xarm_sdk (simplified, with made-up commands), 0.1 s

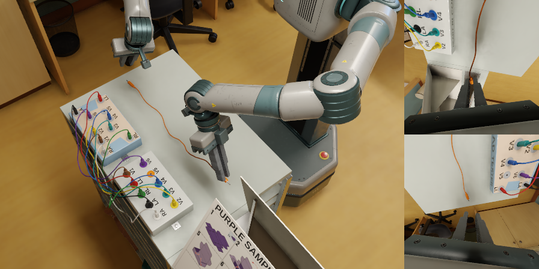R 651 -263 148, 4 -47 -88, 95 -26 18, 22. L 654 288 149, 4 47 -88, -95 -26 -19, 11. Base. Camera 1055 734 1241, -33 -45 -83, -81 59 0
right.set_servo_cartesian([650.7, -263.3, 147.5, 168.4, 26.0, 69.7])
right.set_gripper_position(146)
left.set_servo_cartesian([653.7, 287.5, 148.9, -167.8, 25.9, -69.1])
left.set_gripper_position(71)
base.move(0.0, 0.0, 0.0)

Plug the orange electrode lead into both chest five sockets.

right.set_servo_cartesian([648.9, -263.4, 140.7, 169.5, 29.8, 74.0])
left.set_gripper_position(0)
